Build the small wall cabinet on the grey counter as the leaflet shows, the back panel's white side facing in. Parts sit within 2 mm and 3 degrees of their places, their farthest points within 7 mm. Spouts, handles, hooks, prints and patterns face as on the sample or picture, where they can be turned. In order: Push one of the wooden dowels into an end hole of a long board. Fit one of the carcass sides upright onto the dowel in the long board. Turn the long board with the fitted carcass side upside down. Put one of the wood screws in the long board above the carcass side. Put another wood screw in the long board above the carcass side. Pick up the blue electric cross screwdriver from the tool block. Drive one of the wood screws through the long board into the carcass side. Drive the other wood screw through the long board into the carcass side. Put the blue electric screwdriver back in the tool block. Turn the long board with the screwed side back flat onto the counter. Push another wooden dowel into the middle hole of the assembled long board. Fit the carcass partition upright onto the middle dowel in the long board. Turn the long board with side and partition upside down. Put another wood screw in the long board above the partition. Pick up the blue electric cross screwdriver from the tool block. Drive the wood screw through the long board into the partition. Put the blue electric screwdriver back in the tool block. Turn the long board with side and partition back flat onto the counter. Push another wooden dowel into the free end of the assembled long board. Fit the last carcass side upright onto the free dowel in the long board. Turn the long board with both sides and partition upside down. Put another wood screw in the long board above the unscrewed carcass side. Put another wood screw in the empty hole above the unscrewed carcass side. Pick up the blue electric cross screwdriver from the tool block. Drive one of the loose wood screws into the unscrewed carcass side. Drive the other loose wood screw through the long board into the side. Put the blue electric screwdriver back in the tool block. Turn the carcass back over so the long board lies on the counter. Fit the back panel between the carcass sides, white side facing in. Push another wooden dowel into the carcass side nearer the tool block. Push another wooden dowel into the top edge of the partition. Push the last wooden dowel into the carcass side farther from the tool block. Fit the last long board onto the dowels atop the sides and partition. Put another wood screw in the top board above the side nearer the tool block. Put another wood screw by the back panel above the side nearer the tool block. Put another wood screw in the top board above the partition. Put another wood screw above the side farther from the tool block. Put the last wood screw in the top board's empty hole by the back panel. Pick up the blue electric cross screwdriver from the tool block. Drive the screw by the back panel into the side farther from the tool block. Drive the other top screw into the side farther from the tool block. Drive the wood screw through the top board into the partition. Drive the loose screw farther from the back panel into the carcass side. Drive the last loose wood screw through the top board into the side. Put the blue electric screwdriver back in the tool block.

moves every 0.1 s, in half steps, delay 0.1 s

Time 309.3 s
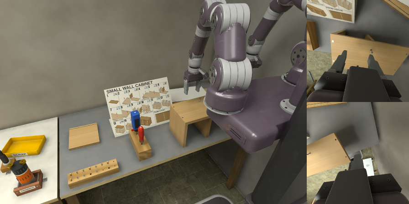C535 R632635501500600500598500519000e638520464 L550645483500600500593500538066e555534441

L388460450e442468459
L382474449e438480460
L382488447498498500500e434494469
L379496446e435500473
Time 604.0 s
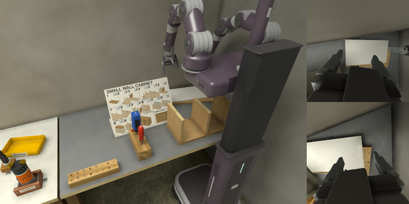C535 R597688600492600498596508526090e614573561 L531658581514593535599484505090e532547519

B509500500
hold
hold
hold
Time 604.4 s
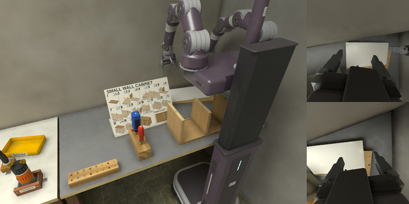C535 R595687602492600498596508526090e612573565 L530658584514593535599484505090e530547523

hold
hold
R494500500 L496516499
R491500496500498500500 L493534496
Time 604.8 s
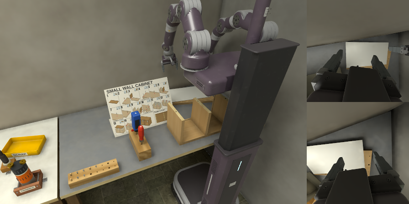C535 R595687602492600498596508526090e612573565 L529658584514593535599484505090e530547523

R491498496 L492562492
R491498496500498500500 L491588490
L492600494500498500500
L497596497
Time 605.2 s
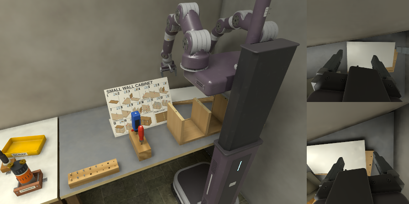C535 R593688602492600498596508528090e610574565 L528674583514593535599483505090e529560524

L500570498
L501546498
L500520498
hold
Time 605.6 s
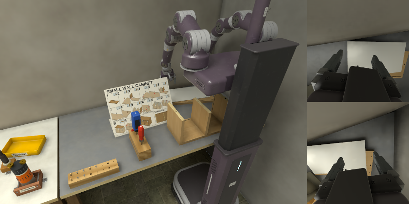C535 R593688602492600498596508528090e610574565 L527688583514593534598483506090e528575525

L501498496502500500500
R500498498 L501498498
hold
hold
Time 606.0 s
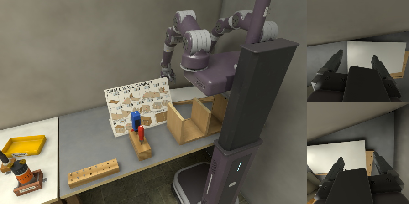C535 R593688602492600498596508527090e610574565 L527688583514593535598483505090e529577524

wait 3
R500498498 L500498498
L498498499
hold
R500498498
hold
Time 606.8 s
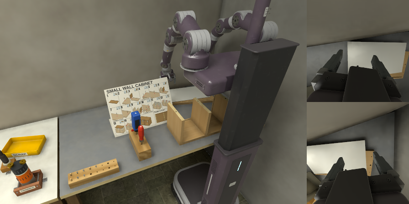C535 R593688602492600498596508527090e610574565 L527688583514593535598483505090e528577524

R500500498 L501500498
R499508496 L502510500
R497520497 L501524504500498500500
R495534497502498500500 L500544508
R495548495 L501558510500498500500
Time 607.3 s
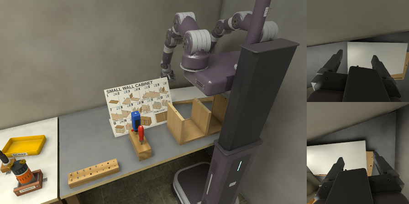C535 R593690602492600498596508528090e610577565 L527691584514593535598483506090e528580525

R495552495500498500500 L502560508
R495552495 L503558503
R493546496 L506548500
R491534496 L510534499
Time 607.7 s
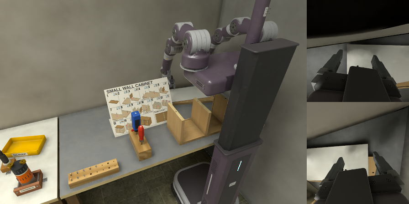C535 R591702602493600498595508529090e610590562 L528704586514593535598483507090e529594526

R488518495 L515518500
R486508493 L515508500
R486502495 L513502501
R489500497 L512500499
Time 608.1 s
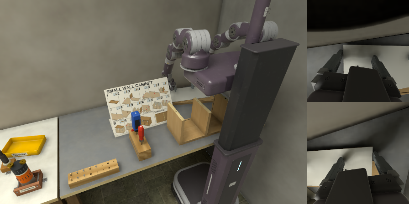C535 R589707601493600498595508529091e609597560 L530709586513593535598483507091e531600525

hold
hold
R491494496 L512496499
R493490496500498506500 L510492499501502498500
